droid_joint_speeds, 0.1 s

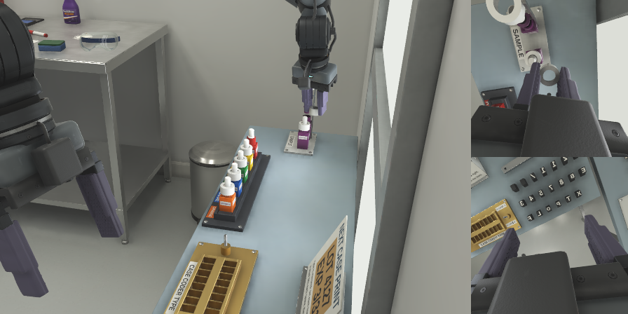R joints -19 -4 4 127 9 -87 -14, 379 -275 271, 34 0 -94, 0 -100 0, 94. L joints -6 52 -10 81 -60 -52 157, 327 560 130, -1 30 -95, 100 -6 -3, 27. Torso joints 758. Base. Camera 713 -544 586, -43 78 -46, 87 49 1

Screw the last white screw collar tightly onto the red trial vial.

[0.01, 0.00, 0.01, 0.00, 0.00, 0.00, 0.00, 0.00, -0.63, 0.21, 0.00, 0.83, 0.15, 0.04, -0.06, 0.84, 0.000, 0.000, 0.000, 0.00]
